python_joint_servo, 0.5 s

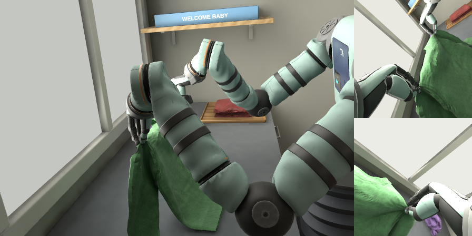R joints 54 8 -26 107 52 -150 109, 538 -71 1012, 17 -5 -98, 94 -28 18, 0, tips 13 29 104, 18 40 104, 3 37 105. L joints 43 30 -1 105 89 -108 23, 547 179 1012, 13 -13 -98, -70 69 -19, 0, tips 15 -33 103, 18 -44 104, 4 -34 103. Torso joints 250. Base. Camera 253 803 1290, 29 -90 -32, -96 -27 -9
right.servo_j([0.936, 0.147, -0.450, 1.866, 0.912, -2.611, 1.909])
right.gripper.move(0.000)
right.move_thumb(0.013, 0.029, 0.104)
right.move_index(0.018, 0.040, 0.104)
right.move_middle(0.003, 0.037, 0.105)
left.servo_j([0.758, 0.527, -0.023, 1.836, 1.555, -1.888, 0.405])
left.gripper.move(0.000)
left.move_thumb(0.015, -0.033, 0.103)
left.move_index(0.018, -0.044, 0.104)
left.move_middle(0.004, -0.034, 0.103)
torso.move(0.250)
base.move(0.000, 0.000, 0.000)

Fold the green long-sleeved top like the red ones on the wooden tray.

right.servo_j([1.021, 0.094, -0.340, 1.944, 0.994, -2.736, 1.810])
right.move_thumb(0.018, 0.065, 0.083)
right.move_index(0.014, 0.017, 0.090)
right.move_middle(0.005, 0.025, 0.097)
left.servo_j([0.796, 0.644, -0.006, 2.050, 1.644, -1.970, 0.731])
left.move_thumb(0.019, -0.067, 0.082)
left.move_index(0.016, -0.021, 0.091)
left.move_middle(0.005, -0.025, 0.097)
